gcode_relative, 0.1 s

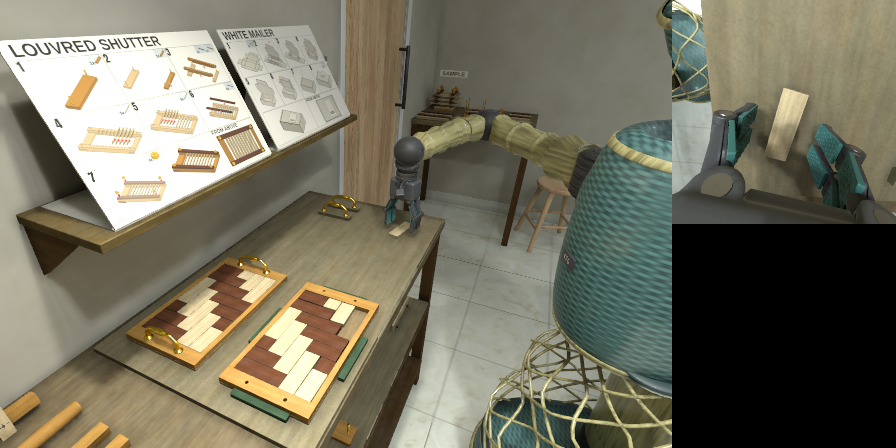R 549 -330 48, 0 0 -100, 85 -52 0, 76. Camera 617 797 634, 11 -87 -47, -99 -13 0

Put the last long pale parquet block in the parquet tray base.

G91 G1 X0.4 Y0.2 Z-2.8 A0.0 B0.0 C0.0 S45.1
